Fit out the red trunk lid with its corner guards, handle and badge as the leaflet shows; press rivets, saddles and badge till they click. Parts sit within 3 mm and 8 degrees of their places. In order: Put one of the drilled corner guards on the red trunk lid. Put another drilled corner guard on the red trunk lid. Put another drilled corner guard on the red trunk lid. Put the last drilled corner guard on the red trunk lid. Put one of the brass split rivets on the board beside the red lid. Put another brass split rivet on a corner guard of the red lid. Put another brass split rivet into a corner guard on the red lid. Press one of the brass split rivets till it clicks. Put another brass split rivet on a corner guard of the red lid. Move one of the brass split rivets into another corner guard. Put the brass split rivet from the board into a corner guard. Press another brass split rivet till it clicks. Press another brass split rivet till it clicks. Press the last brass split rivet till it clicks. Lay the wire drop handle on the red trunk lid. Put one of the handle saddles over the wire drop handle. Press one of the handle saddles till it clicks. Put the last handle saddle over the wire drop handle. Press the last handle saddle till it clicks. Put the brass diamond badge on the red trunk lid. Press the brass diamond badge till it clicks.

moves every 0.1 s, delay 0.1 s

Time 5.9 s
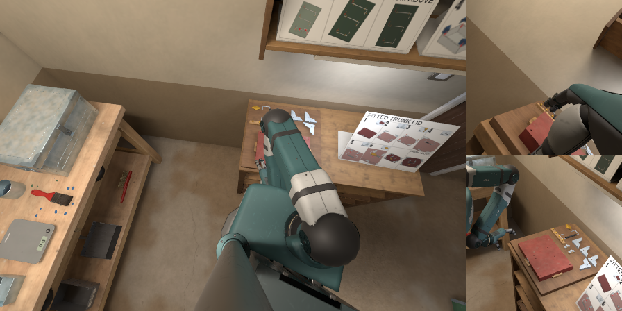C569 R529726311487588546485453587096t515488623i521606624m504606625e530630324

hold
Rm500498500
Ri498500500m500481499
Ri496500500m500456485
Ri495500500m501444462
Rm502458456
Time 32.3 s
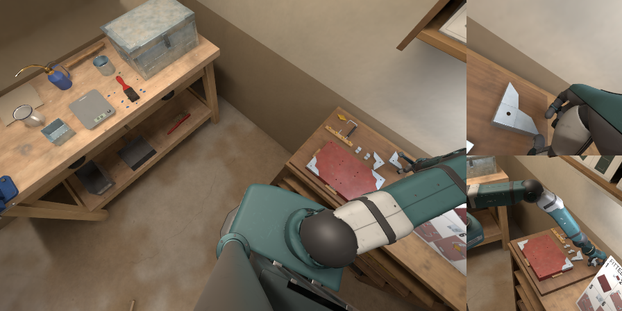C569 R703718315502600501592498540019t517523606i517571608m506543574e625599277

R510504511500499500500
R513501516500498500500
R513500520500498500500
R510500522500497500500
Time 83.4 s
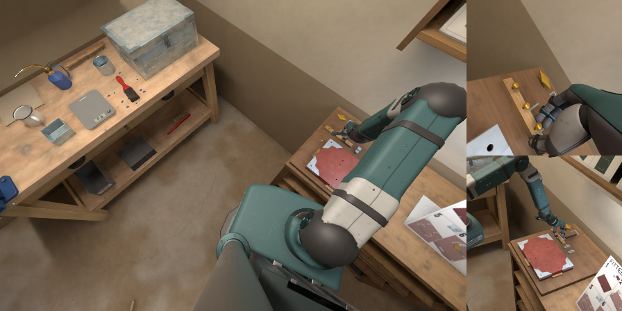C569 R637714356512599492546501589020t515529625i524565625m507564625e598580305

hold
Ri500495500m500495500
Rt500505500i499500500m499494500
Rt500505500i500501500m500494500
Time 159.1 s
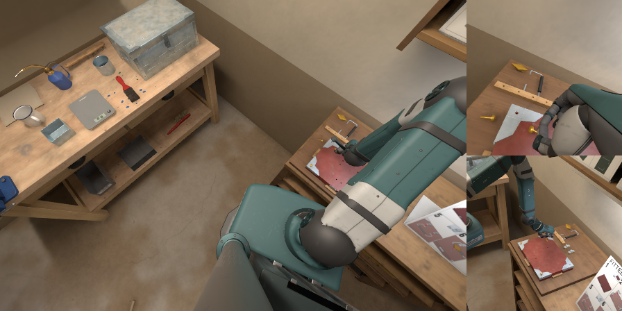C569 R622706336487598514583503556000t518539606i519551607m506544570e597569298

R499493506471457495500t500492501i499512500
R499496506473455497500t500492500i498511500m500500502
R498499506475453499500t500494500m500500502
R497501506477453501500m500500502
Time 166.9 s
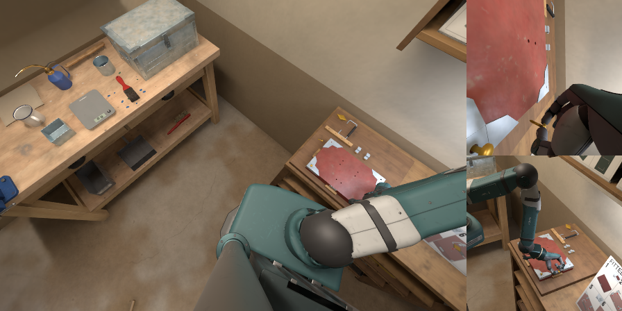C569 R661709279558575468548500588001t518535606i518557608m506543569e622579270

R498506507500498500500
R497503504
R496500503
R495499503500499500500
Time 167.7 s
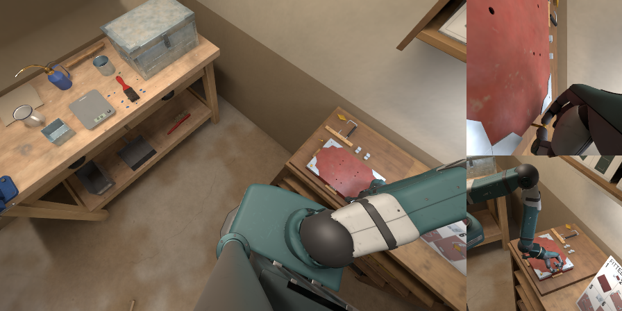C569 R658710282559575470545500589001t518535606i518557608m506543569e622580272

R496500502500499500500
R500498500500500500500
R505496498500501500500t500502500i500498499
R505492497
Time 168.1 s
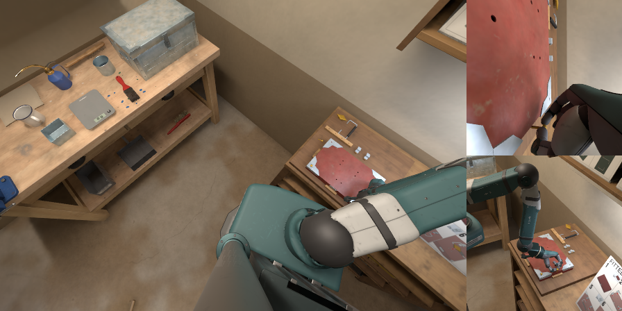C569 R658710282559575470545500589000t518535606i518557608m506543569e621579272

R505489500
R512487515500498501500
R520488531501496501500
R525495540501495501500
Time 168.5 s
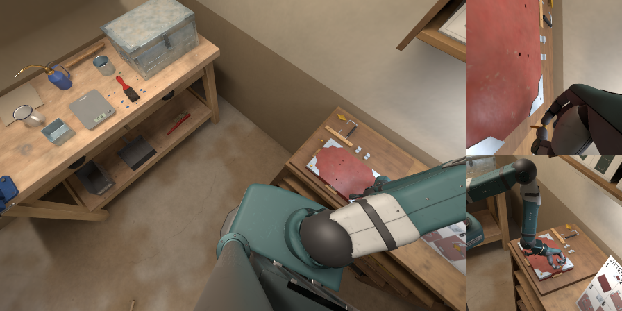C569 R662705286559576471544500590000t517535606i518557608m506543569e620575273

R524502540501495501500
R516505528
R506505514
hold
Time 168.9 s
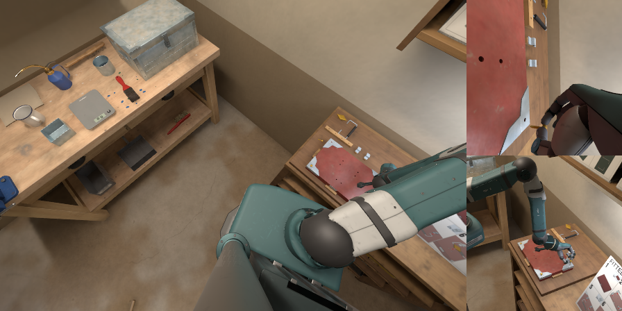C569 R670706299559577475539500592000t517535606i518557608m506543569e617576277

R499500502500500500500
hold
hold
R499502501
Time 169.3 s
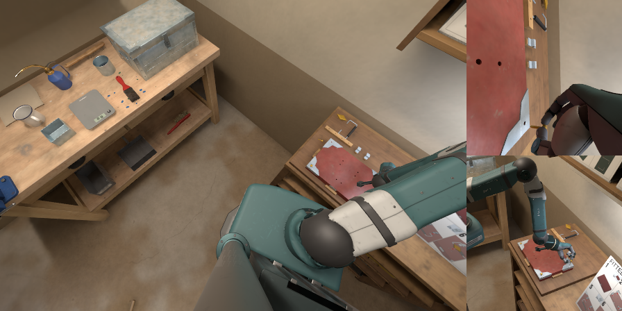C569 R670706300559577476539499592000t517535606i518557608m506543569e617577278

R498503501500499500500
R497504502
R497504501
R499503500
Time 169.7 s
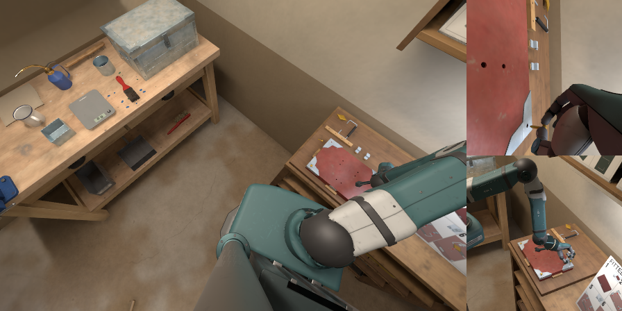C569 R669708301559577476538499593000t517535606i518557608m506543569e618578279

R500503500
R500503500
R499503500
hold
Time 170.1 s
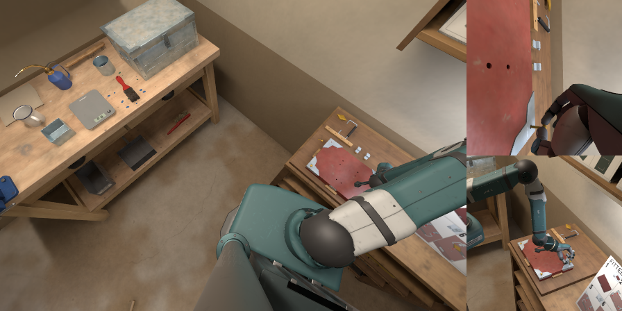C569 R669709301559577476538499593000t517535606i518557608m506543569e618579279

R500500500
hold
hold
R499501499
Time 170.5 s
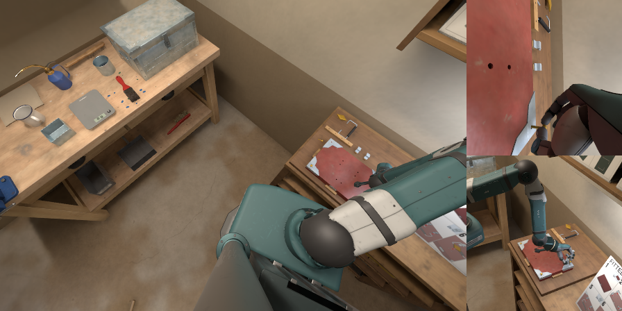C569 R669709301559577476538499593000t517535606i518557608m506543569e618579279

R499502499
R499502499
R500502500
R500503500
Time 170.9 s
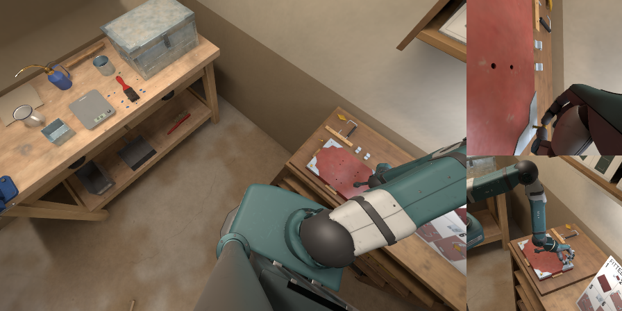C569 R669710301560577476538499593000t517535606i518557608m506543569e618580279

R500503500
R500503500i500498499
Rt500503500i501496500m500500505
R500501500t500504500i501496500
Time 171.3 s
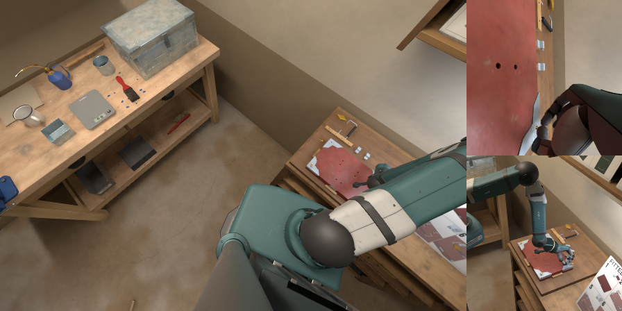C569 R669711300559577476538499593000t518537606i519555607m506543569e619581280

hold
Rt500504500i500498500
Rt500504500
Rt500500499
Rt500501499i500497499m500500498
Ri500497498m500500497
R498500501
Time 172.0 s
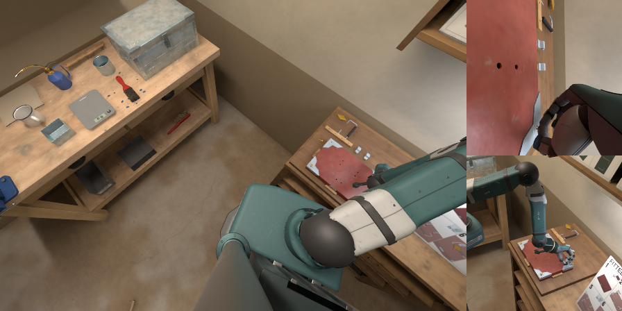C569 R669711301560577476538499593000t517540606i519552608m506543574e619581280

R495500502500499500500m500500498
R494497502t500500499i500500499
R495493502500499500500t500494501i499507500m500500501
R496490501501501502500t500489500i498514500m500500502
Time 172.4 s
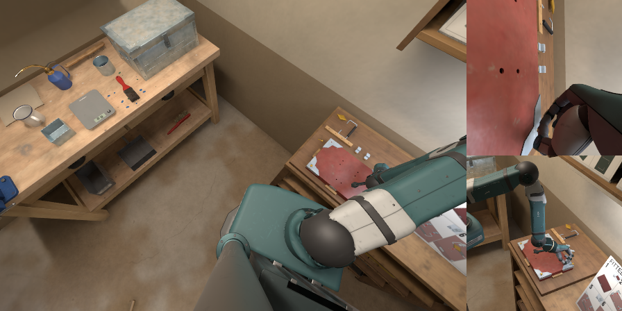C569 R667711301560577477537499593000t517539606i519552608m507543571e618580280

R498489500503504504500t500488501i498514500
R501491498507510509500t500492501m500500502
R504495495511517515500t500497500m500500502
R506497493514521518500
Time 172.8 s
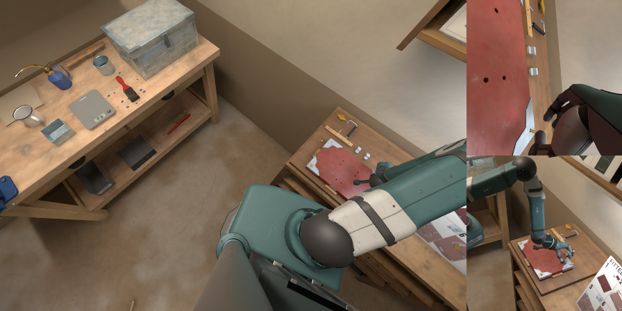C569 R666707301549584477546497589012t517528607i517566607m507543573e616574278

R506498493514523518500
R506498493513524518500
R506499492513525517500
R505499494509518512500
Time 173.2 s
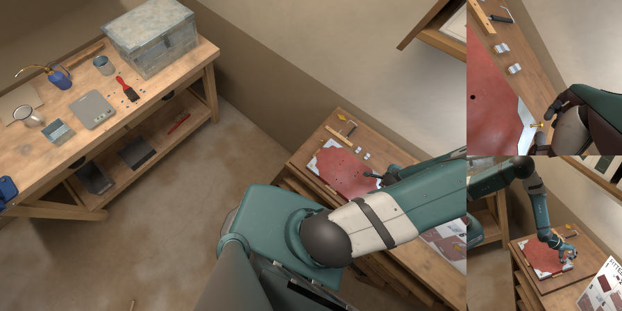C569 R667707298522596483571497570012t517528607i517567607m507543574e616571275

R502499497504508505500
hold
hold
R501500504500504508500
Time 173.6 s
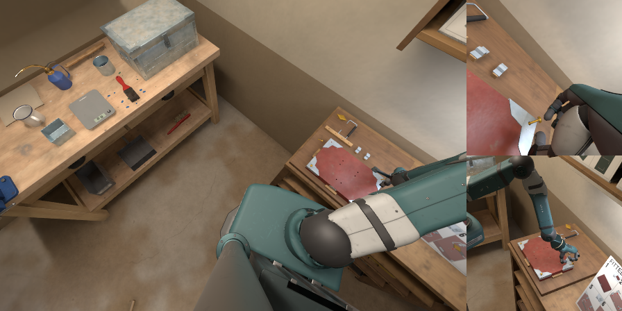C569 R668707297509599488582500557012t517528607i517567607m507543574e617570273

R503501509500509516500
R504501511500510518500
R502502510499510516500
R501504508499508512500
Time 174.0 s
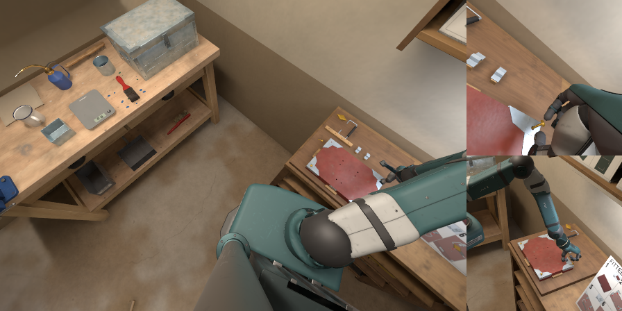C569 R668707300490599488586515548012t517528607i517567607m507543574e617571274

R501506505500505507500
R500509502500502503500
R500509500
R500507498500500500500
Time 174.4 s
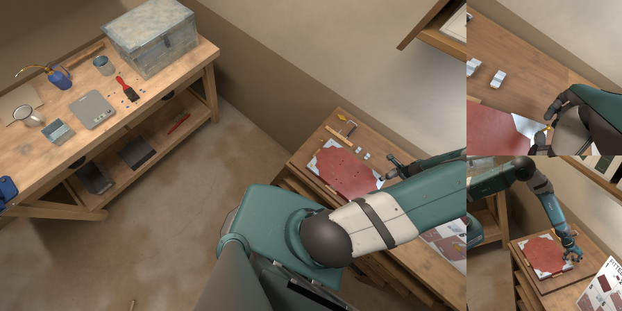C569 R668710302476597489588526541012t517528607i517567607m507543574e618575275

R500503497
R501500497500501500500
R501499496
R501500496500501500500
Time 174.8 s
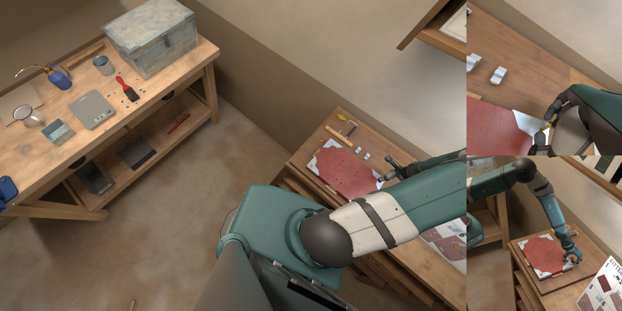C569 R668712301476597489588526540012t517528607i517567607m507543574e619576275

R501500496
R501499496500501500500
R501499496
R500499495500501500500
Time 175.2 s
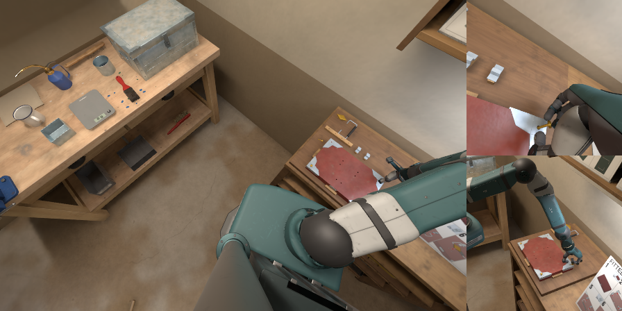C569 R668711300476597489588526539012t517528607i517567607m507543574e619575274

R500500495
R500500496500501500500
R499500496
R499500496
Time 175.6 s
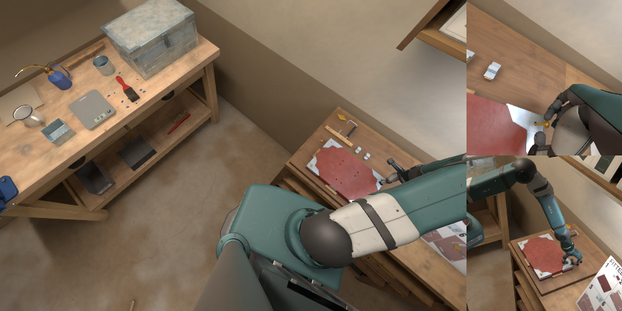C569 R669711298476597490589526538012t517528607i517567607m507543574e619575273

R499500496500501500500
R499500496
R499499496
R501496498
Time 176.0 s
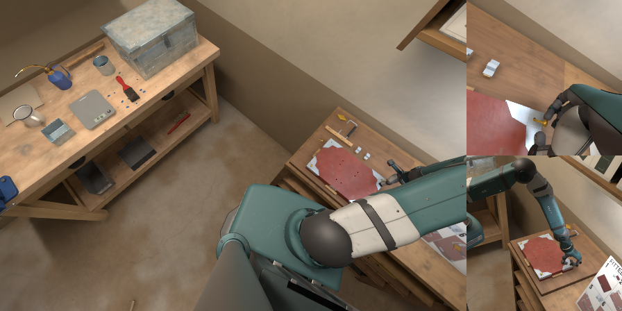C569 R668711296476597490589526537012t517528607i517567607m507543574e619574272

R502492499
R500487499
R498485499
R498490499
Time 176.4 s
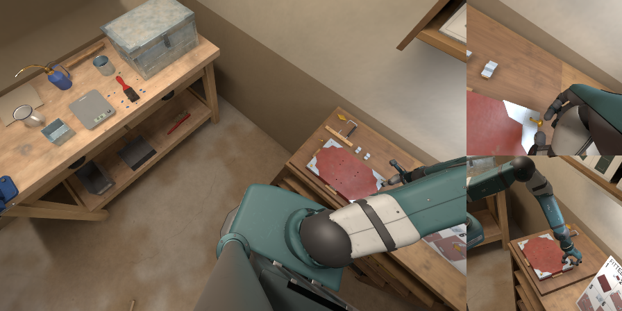C569 R668708296476597490589526537012t517528607i517567607m507543574e618572271

hold
hold
hold
R501502501502499494500t500501500
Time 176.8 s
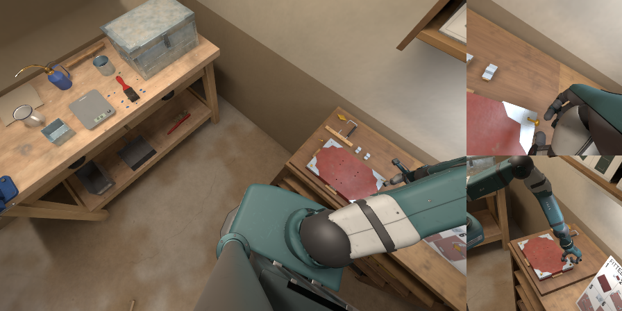C569 R668705295476597490589526537012t517528607i517567607m507543574e617570271

R502504502504498487500t500502499i500498499m500500499
R502505503505498485500t500501500i500500501m499500500
R502506502505498486500t500501500i500499500m500500499
R501506502503498490500t500501500i500499500m500500498
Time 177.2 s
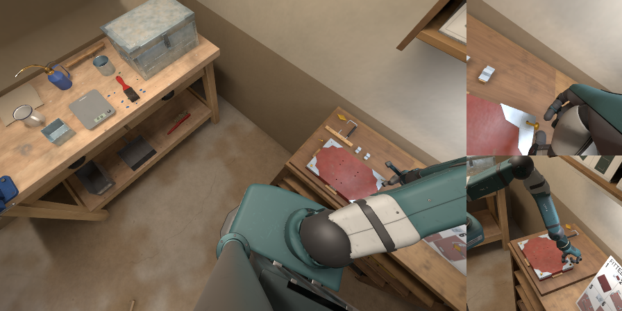C569 R669707296490599494591511540011t517529606i517566607m506543574e617570271

R500506501502499494500m500500497
R500507501501500497500t500499500i500500501m500500501
R500508500t500501500i500499500m500500501
R501507500t500499500m500500502
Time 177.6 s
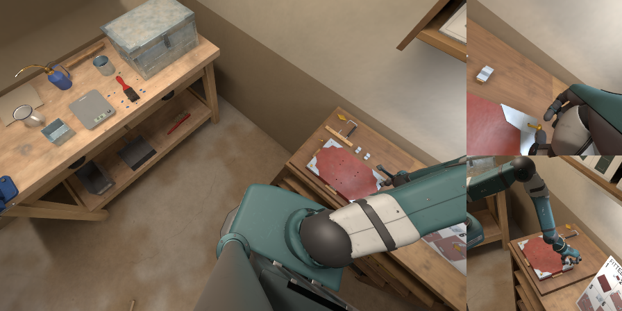C569 R670710297501600498591500541010t517530606i517565608m506543572e619573272

R501506500
R500504500m500500501
hold
hold
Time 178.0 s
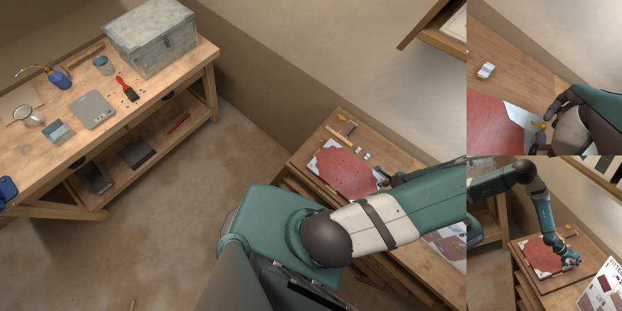C569 R670712297501600498591500541010t517529606i518565608m506543574e620576272

hold
Rt500505500i500495500
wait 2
Ri500495500
Rt500501500i500495500
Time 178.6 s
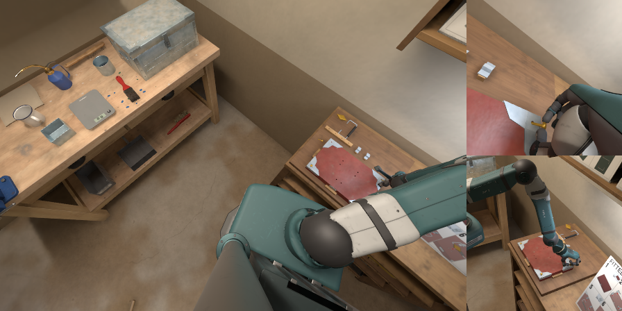C569 R670712297501600498591500541004t517533606i518560608m506543574e620576272

Rt500498500i500495500
Rt500499499i500499499
Rt500501499m500501498
Rt501502499i500500499m500500497
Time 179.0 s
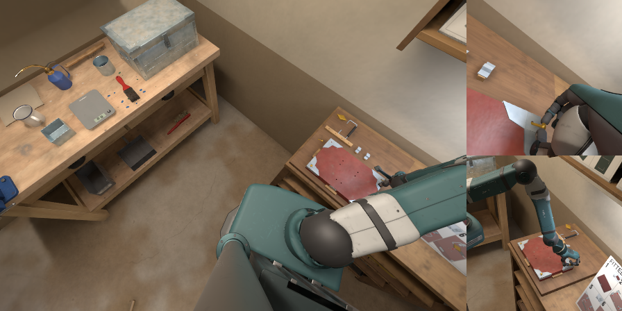C569 R670712297501600498591500541003t517532606i518557608m506543574e620576272

Rt501503499i501498499m500500497
Rm500500497
Rm500500497
Rt500501500
